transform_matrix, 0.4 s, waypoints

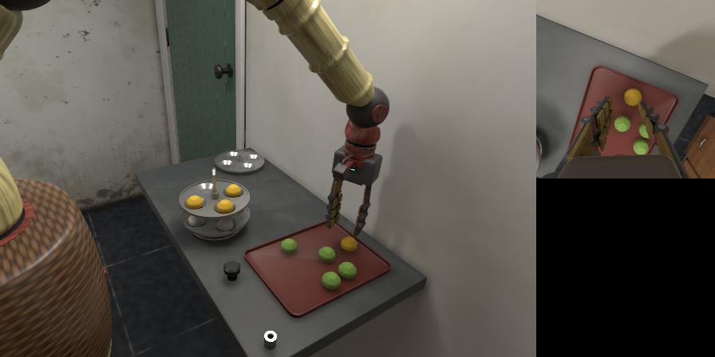R 684 -245 838, -1 0 -100, 25 -97 -1, 48. Base. Camera 87 -620 1323, 59 64 -49, 75 -66 4
matrix: 0.969 0.246 -0.013 0.684 0.246 -0.969 0.004 -0.245 -0.012 -0.008 -1.000 0.838; gripper: 0.048
base: 0.000 0.000 0.000

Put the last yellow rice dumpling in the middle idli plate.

matrix: 0.969 0.248 -0.008 0.692 0.248 -0.969 -0.003 -0.259 -0.009 0.001 -1.000 0.823
